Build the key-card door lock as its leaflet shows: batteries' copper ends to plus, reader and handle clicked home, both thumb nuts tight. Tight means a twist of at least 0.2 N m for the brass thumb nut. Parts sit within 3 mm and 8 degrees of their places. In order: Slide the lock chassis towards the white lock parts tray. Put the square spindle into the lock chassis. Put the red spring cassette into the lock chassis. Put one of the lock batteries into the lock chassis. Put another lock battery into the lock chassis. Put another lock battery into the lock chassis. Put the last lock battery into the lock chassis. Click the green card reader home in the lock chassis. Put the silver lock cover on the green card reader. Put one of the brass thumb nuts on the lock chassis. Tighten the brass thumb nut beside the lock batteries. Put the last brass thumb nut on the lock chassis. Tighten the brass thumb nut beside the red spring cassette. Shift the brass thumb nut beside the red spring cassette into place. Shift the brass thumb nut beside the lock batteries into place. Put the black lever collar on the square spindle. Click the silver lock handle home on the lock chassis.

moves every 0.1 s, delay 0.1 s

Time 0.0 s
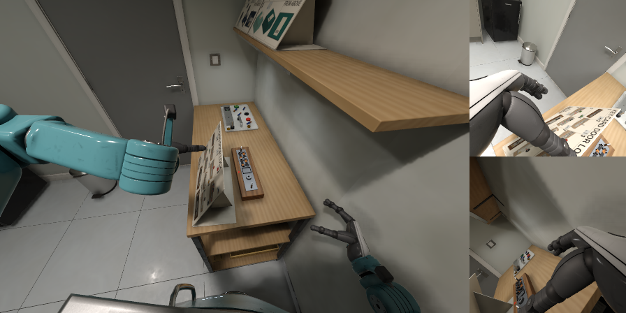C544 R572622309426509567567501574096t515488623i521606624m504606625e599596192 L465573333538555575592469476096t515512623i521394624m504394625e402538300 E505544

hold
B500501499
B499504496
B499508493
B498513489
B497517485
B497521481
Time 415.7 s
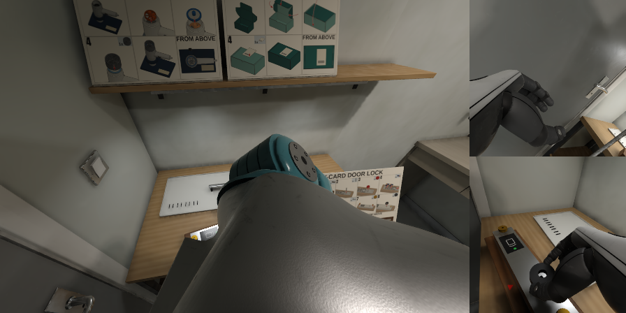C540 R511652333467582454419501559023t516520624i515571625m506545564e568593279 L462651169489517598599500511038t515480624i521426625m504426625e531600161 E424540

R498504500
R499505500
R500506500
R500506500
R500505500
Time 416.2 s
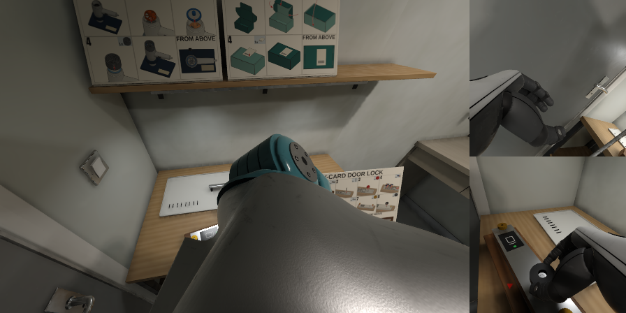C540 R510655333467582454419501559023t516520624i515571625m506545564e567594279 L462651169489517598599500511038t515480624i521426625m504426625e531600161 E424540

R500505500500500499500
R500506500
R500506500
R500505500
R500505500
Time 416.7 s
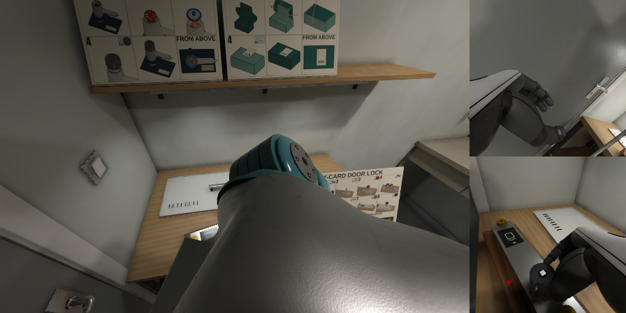C540 R510657333468583454419501559023t516520624i515571625m506545564e567595279 L462651169489517598599500511038t515480624i521426625m504426625e531600161 E424540

R500505500
R500506500
R500506500
R500505500
R501505500
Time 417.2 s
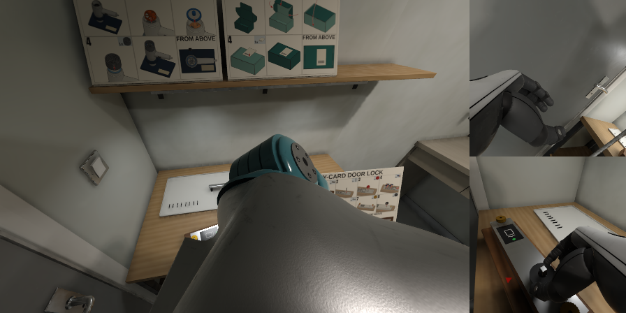C540 R510660333468583454419501559023t516520624i515571625m506545564e565596280 L462651169489517598599500511038t515480624i521426625m504426625e531600161 E424540

R501504500
R500502500
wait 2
R500501500t500504499i500496499
R500502500t500501500i500499500
R500501500t500499500i500501500
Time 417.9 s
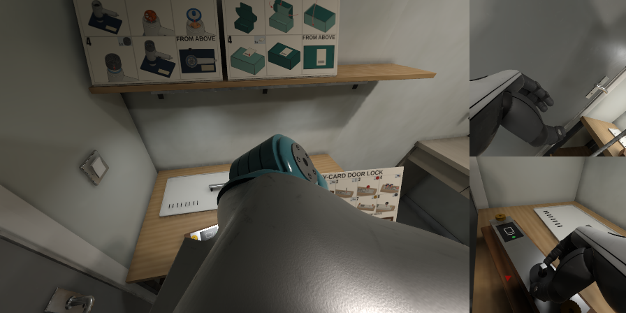C540 R510661333468583454419501559024t516519624i515571625m506545564e565596280 L462651169489517598599500511038t515480624i521426625m504426625e531600161 E424540

R501499501t500499500i500502500
R502493503t500498500i500503500
R504484506t500498500i500503500
R506473509t500494500i500508500m500499503
R508464511t500496500i500507500m500499507
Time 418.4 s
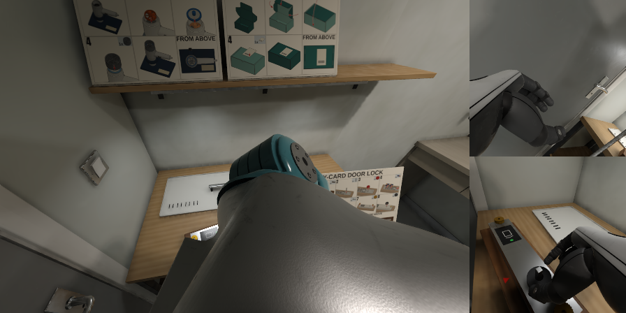C540 R512655335468583454419501559029t515516625i515575625m506545564e568594281 L462651169489517598599500511038t515480624i521426625m504426625e531600161 E424540

R509455512m500499507
R509451512m500500506
R507457510m500500504
R505468508m500500503
R503483505
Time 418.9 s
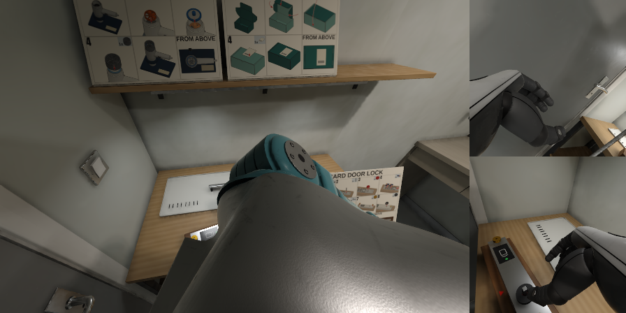C540 R516634341468583454419502559034t515513624i515580625m506543573e575585284 L462651169489517598599500511038t515480624i521426625m504426625e531600161 E424540

R501494501
R500499500
hold
hold
B498504496
B494515486
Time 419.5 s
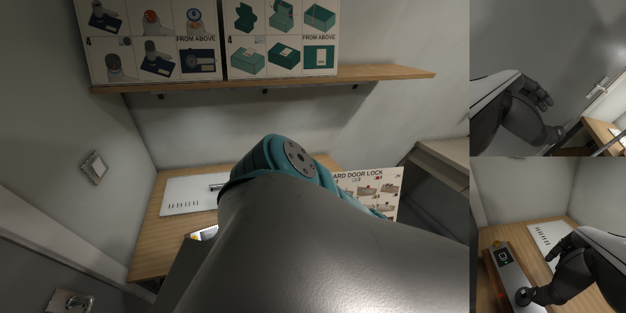C540 R516632341468583454419502559034t515513624i515580625m506543574e576585284 L462651169489518598599500511038t515480624i521426625m504426625e531600161 E424540

B489529475
B486537468
B487536470
B491524480
R499502504500500500500
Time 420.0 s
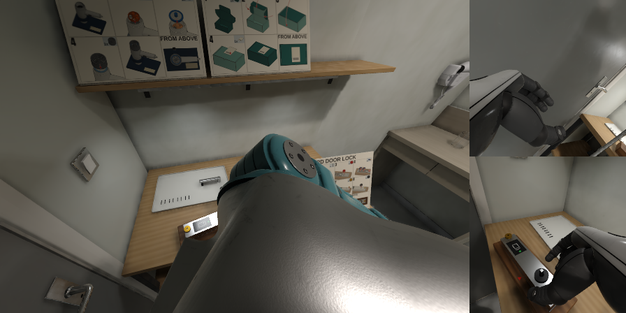C540 R516632342468583454419501559034t515513624i515580625m506543574e575585286 L462651170489517598599500511038t515480624i521426625m504426625e531600163 E424540

hold
hold
hold
hold
hold
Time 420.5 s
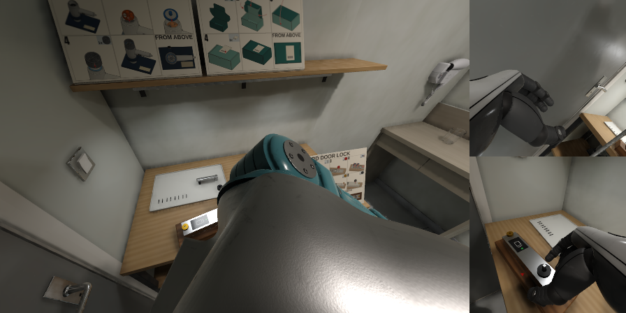C540 R516632341468583454419501559034t515513624i515580625m506543574e576585285 L462651169489517598599500511038t515480624i521426625m504426625e531600162 E424540

hold
hold
hold
hold
Rt500499501i500503501m500500503
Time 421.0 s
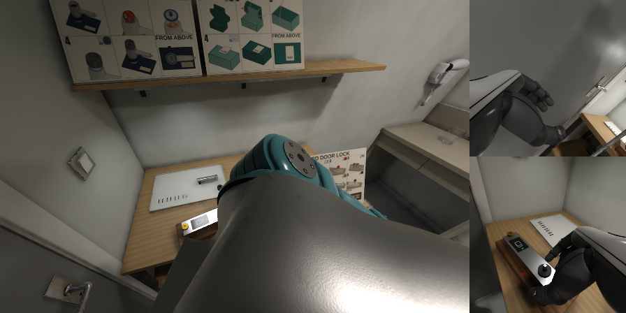C540 R516632341468583454419501559034t515513624i515580625m506543574e576585285 L462651169489517598599500511038t515480624i521426625m504426625e531600162 E424540

Rt500492501i502510501m499502518
Rt500483500i505515501m498518539
Rt500478498i508521498m499551546
Rt500482497m501556534
Ri504510498m502540515
